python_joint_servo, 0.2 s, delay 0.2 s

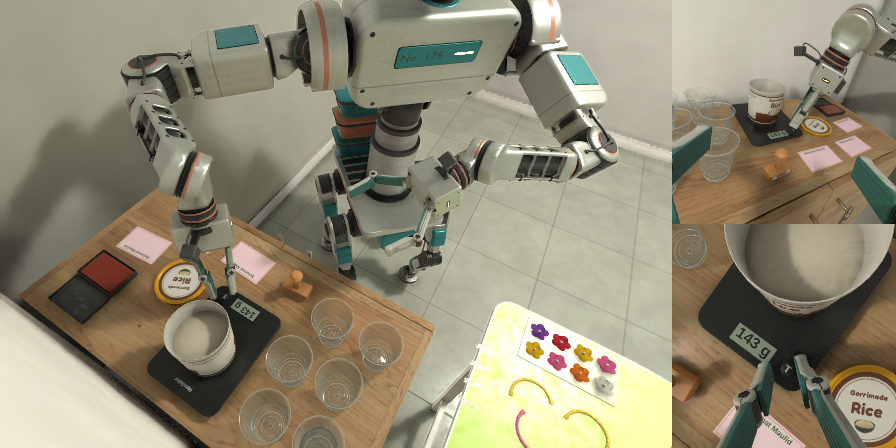R joints 35 86 -22 107 -125 95 168, 524 -570 64, 26 1 -97, 4 -100 0, 26. L joints 79 7 -75 99 -132 36 4, 520 -274 196, 17 -95 -27, -98 -17 0, 144. Torso joints 203. Camera 942 -460 752, -60 18 -78, 24 97 4
right.servo_j([0.618, 1.504, -0.387, 1.871, -2.187, 1.662, 2.926])
right.gripper.move(0.026)
left.servo_j([1.378, 0.114, -1.308, 1.727, -2.303, 0.634, 0.067])
left.gripper.move(0.144)
torso.move(0.203)

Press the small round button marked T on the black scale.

right.servo_j([0.699, 1.640, -0.310, 1.955, -2.080, 1.816, 2.891])
right.gripper.move(0.096)
